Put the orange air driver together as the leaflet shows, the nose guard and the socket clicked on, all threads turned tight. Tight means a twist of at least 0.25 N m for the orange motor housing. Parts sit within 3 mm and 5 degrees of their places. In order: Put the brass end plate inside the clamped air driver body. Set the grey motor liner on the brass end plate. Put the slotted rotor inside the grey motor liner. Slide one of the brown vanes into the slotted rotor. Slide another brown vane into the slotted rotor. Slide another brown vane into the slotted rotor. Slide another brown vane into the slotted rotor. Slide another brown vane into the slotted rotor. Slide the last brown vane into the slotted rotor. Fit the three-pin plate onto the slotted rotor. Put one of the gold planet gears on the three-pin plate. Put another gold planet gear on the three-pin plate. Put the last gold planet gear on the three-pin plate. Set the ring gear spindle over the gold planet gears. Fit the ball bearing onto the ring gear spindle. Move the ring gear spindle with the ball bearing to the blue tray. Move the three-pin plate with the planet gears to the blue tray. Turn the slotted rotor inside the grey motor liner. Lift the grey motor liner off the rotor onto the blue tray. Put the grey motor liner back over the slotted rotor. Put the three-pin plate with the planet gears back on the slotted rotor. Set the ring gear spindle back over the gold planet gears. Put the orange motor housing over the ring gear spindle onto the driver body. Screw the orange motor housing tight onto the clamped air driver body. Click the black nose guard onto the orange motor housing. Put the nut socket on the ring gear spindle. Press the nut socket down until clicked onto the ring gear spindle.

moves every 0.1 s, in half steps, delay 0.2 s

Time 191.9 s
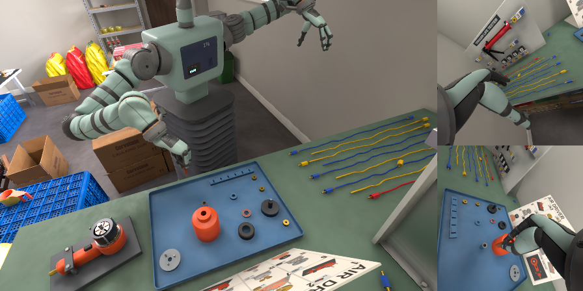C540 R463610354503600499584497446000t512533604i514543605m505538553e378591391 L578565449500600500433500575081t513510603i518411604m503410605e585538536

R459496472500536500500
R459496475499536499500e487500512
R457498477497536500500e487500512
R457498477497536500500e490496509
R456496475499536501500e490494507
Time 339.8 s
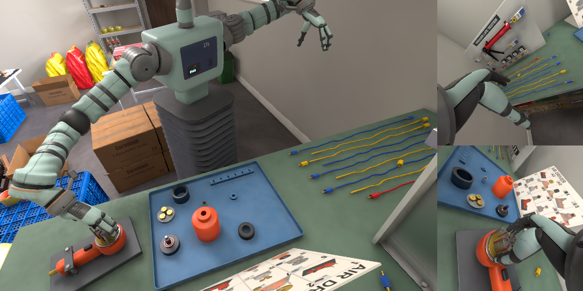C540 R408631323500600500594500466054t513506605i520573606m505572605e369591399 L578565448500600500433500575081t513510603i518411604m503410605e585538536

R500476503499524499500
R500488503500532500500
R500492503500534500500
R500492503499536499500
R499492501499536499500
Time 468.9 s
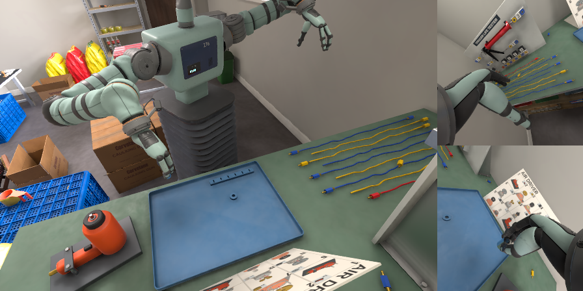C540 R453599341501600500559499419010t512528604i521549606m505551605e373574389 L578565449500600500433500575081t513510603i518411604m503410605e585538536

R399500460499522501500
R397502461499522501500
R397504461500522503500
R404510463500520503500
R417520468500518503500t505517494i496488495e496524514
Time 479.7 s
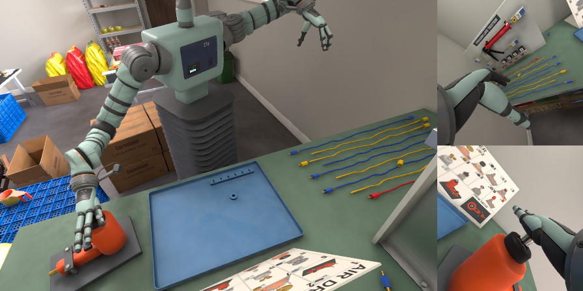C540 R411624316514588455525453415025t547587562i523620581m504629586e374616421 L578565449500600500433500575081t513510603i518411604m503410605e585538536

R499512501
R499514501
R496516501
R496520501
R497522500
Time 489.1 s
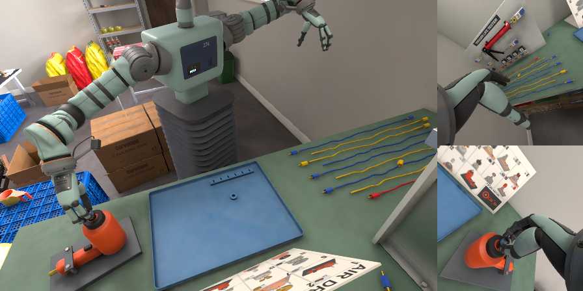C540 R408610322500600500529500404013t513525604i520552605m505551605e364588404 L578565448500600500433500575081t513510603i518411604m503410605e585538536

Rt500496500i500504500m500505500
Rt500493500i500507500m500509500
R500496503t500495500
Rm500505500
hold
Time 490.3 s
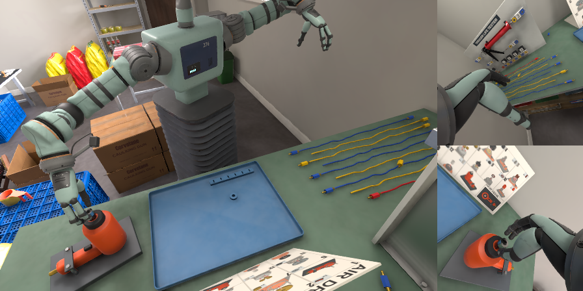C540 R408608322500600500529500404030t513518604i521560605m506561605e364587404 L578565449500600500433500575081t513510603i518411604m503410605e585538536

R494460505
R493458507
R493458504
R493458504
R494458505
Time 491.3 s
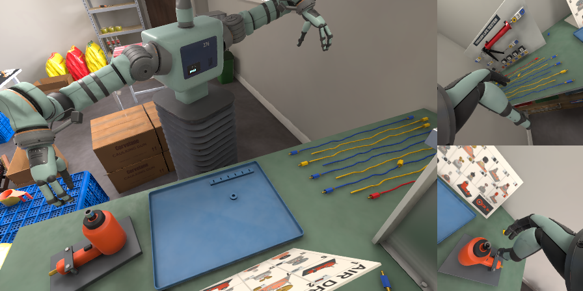C540 R405591323500600500529500404030t513518604i521560605m506561605e362577402 L578565449500600500433500575081t513510603i518411604m503410605e585538536

hold
hold
hold
hold
hold
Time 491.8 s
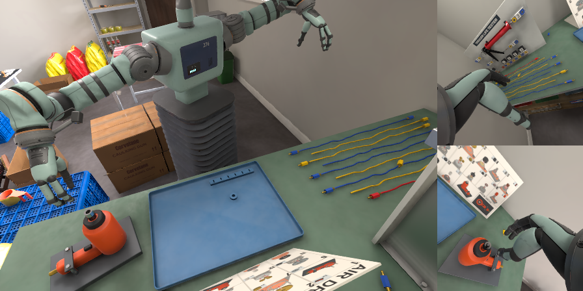C540 R405591323500600500529500404030t513518604i521560605m506561605e362577402 L578565449500600500433500575081t513510603i518411604m503410605e585538536

hold
hold
hold
hold
hold
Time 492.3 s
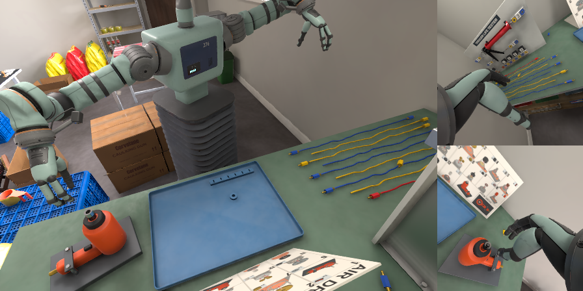C540 R405591323500600500529500404030t513518604i521560605m506561605e362577402 L578565449500600500433500575081t513510603i518411604m503410605e585538536

done
